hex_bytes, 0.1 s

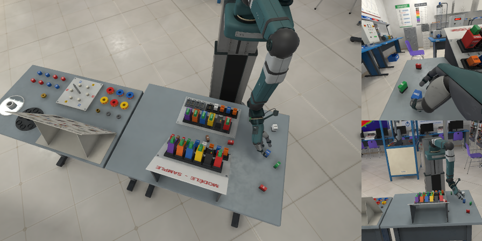R 382 990 417, 57 70 -44, -62 0 -79, 24, tips 15 19 124, 15 73 125, 6 43 74. Base. Camera 1044, -4 86 52, 100 5 0

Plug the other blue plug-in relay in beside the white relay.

7F87FD80B800800800BE5800800800800800800800800800800800800
